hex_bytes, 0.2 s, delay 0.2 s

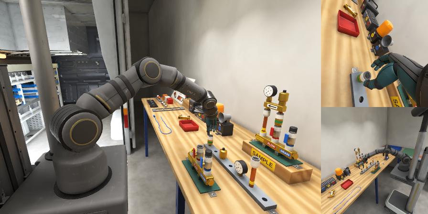R 257 348 781, 0 100 0, 61 0 79, 40, tips 13 13 105, 20 65 105, 5 66 105. Base. Camera 447, 0 27 96, 100 1 0

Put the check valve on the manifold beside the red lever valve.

7FA7FC7FA800800800808800800800800800800800800800800800800
